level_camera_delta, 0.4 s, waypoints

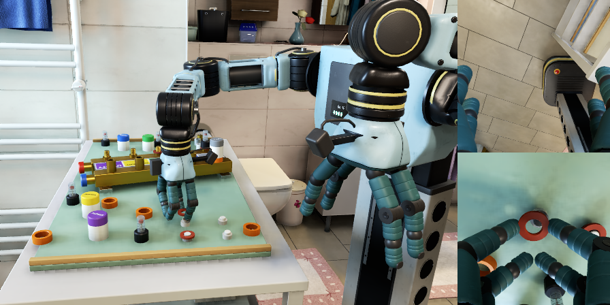R -97 389 775, 0 100 0, 46 0 -89, 23, tips 19 -19 130, 19 20 131, -19 9 127, -19 -9 128. L 161 225 432, 0 100 0, -54 0 84, 112, tips 19 66 131, 19 -66 131, -19 -66 131, -19 66 131. Base. Camera 432, 1 31 95, 100 -4 0

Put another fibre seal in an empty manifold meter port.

R454455579500499500486t500503499i500494498m500506502r500494502 L500500501 B500500500
